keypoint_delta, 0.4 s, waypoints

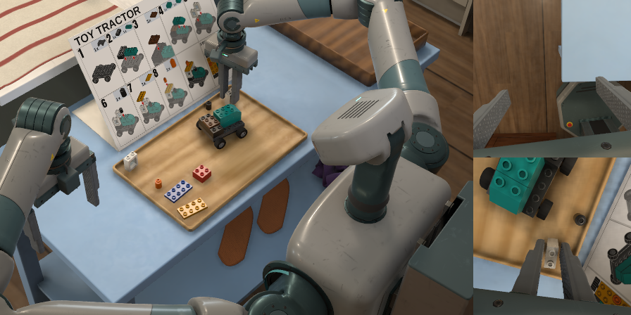R 24 1324 1422, 0 100 0, -83 0 56, 24. L -280 1110 841, 0 100 0, 61 0 79, 128. Camera 1358, 2 74 67, 100 -3 0

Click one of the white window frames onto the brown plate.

R500488500481500513519500487 L500500499499500501499500501
